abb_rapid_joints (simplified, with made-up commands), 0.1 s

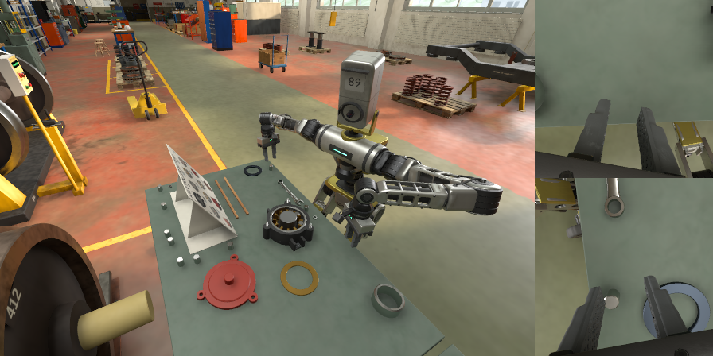R joints 131 112 -108 141 -74 108 -51, 214 -344 109, 0 17 -98, 100 -4 -1, 40. L joints 133 64 -124 122 -72 86 24, 359 270 126, 0 0 -100, -46 -89 0, 28. Torso joints 356. Base. Camera 931 532 774, -51 -64 -58, -78 62 0
T_ROB_R: MoveAbsJ [130.9,111.8,-107.9,140.8,-73.9,108.5,-51.3], v10, fine, tool0;
T_ROB_R: g_MoveTo 40.0;
T_ROB_L: MoveAbsJ [133.0,64.0,-124.3,121.6,-72.5,85.6,24.2], v10, fine, tool0;
T_ROB_L: g_MoveTo 28.0;
Set_torso [356.4];
Set_base [0.0,0.0,0.0];

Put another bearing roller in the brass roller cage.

T_ROB_R: MoveAbsJ [123.0,118.8,-99.5,138.5,-74.9,111.3,-68.2], v400, fine, tool0;
T_ROB_L: MoveAbsJ [133.1,63.9,-124.2,121.5,-72.4,85.8,24.2], v10, fine, tool0;
Set_torso [355.2];
Set_base [-0.2,0.0,0.0];
